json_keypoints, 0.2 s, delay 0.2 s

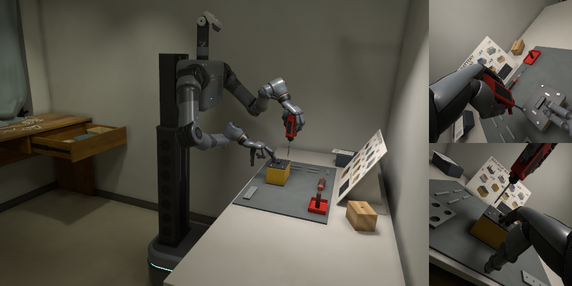R 409 -63 91, 36 -1 -93, 93 -7 36, 96, tips 17 -13 122, 29 101 125, 6 106 125, -13 40 66. L 526 -24 266, 1 0 -100, -91 41 -1, 35, tips 6 -21 122, 26 -70 125, 6 -75 125, -14 -66 121. Base. Camera 654 -1564 613, -31 91 -28, 94 33 3
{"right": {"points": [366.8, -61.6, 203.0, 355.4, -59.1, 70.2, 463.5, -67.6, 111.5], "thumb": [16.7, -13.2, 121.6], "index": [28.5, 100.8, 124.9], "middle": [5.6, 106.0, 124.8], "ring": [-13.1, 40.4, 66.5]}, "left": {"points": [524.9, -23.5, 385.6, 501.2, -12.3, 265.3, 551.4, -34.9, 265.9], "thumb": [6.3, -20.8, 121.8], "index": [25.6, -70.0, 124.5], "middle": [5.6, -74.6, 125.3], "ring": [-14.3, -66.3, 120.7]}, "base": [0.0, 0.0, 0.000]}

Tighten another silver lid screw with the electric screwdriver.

{"right": {"points": [369.2, -63.0, 191.6, 355.5, -60.9, 61.4, 455.2, -68.3, 93.0], "thumb": [16.9, -12.5, 121.6], "index": [27.6, 91.1, 126.9], "middle": [5.6, 91.1, 126.9], "ring": [-13.2, 40.4, 66.6]}, "left": {"points": [526.3, -23.2, 385.2, 509.8, -15.2, 264.9, 546.3, -31.8, 265.5], "thumb": [16.8, -53.2, 112.4], "index": [24.7, -53.8, 120.0], "middle": [6.6, -61.1, 121.3], "ring": [-14.4, -62.3, 120.0]}}
